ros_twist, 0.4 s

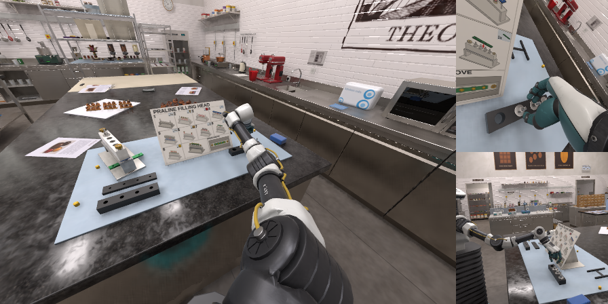R 384 -802 105, 0 0 -100, 26 -96 0, 28, tips 15 25 124, 24 69 125, 6 68 125, -10 40 66, -21 39 60. Base. Head -58 34. Camera 56 -82 563, 41 -70 -58, -85 -53 3

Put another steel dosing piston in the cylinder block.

twist: {linear: {x: -0.004, y: -0.005, z: -0.101}, angular: {x: 0.00, y: 0.00, z: -0.02}}
gripper: {position: 0.022}
thumb: {thumb_x: 0.000, thumb_y: 0.012, thumb_z: 0.000}
index: {index_x: 0.000, index_y: -0.010, index_z: 0.000}
middle: {middle_x: 0.000, middle_y: -0.012, middle_z: 0.000}
ring: {ring_x: 0.000, ring_y: 0.000, ring_z: 0.000}
little: {little_x: 0.000, little_y: 0.000, little_z: 0.000}
cmd_vel: {linear: {x: 0.000, y: 0.000}, angular: {z: 0.000}}
head: {pan: 0.00, tilt: 0.00}
